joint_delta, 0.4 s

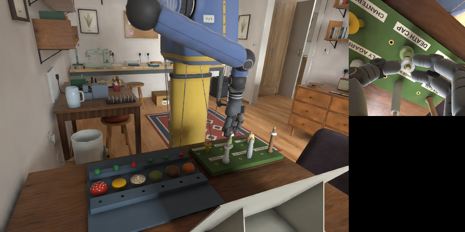R joints 80 35 -112 116 -67 -18 49, 572 -122 853, -1 3 -100, -50 86 3, 17, tips 0 -22 159, 15 18 160, -15 18 160. Torso joints 856. Base. Camera 1310 -721 1293, -86 35 -36, 37 93 3

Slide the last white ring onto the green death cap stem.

R492499498493505494493485t500503499i500497498m500497498 B500500500
